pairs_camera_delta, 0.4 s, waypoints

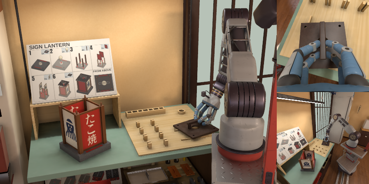R 318 148 1743, -52 85 0, -49 -29 82, 9, tips 18 -12 146, 18 13 146, -18 12 146, -18 -11 146. Base. Camera 1621, -3 -93 -36

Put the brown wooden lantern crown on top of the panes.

position x=-40 y=-40 z=-23 rotation rx=-0.2 ry=-0.8 rz=-0.2 grip=-9 thumb thumb_x=+0 thumb_y=+24 thumb_z=-13 index index_x=+0 index_y=-35 index_z=-21 middle middle_x=+0 middle_y=-34 middle_z=-20 ring ring_x=+0 ring_y=+32 ring_z=-19
